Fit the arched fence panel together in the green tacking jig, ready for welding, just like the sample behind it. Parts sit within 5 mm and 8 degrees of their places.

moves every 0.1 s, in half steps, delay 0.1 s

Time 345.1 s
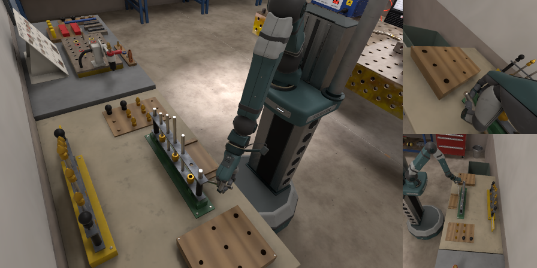C544 R530685382509599493434500425001t517534606i519556608m506545563e560551440

R492466532503500504500
R490468535503502504500
R488470534
R487472536504504502500
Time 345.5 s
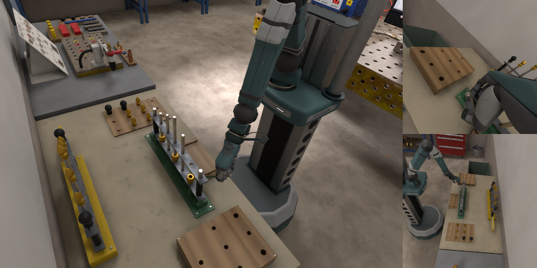C544 R528677390507600494433500426001t516534606i518556608m506545563e563545447

R486474538
R486474538504504502500
R483476539504504502500
R482478540504506502500
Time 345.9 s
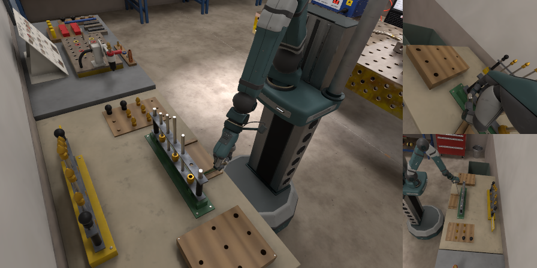C544 R526672397505600496431500427002t516534607i518557608m506545563e565541454

R481480542504506500500
R480482541504506502500
R479484543504506502500
R479488543504508502500
